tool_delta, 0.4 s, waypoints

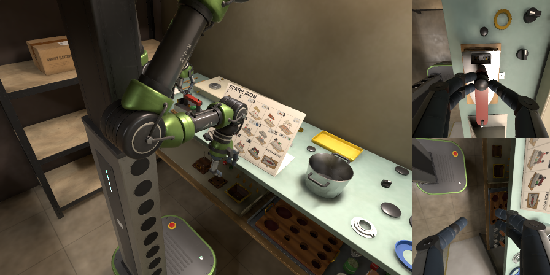R 97 611 668, 22 95 22, 67 -31 67, 49, tips 0 -34 146, 12 32 147, -12 32 147. L -90 629 1322, -1 100 0, 81 0 59, 21, tips 0 21 145, 12 -16 146, -12 -17 147. Base. Camera 775, 3 59 81, 100 -4 0

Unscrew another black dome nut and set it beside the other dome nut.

R500500500499500499501t500500500i500500500m500500500 L499501500499500615501t500500500i500500500m500500500 B500500500
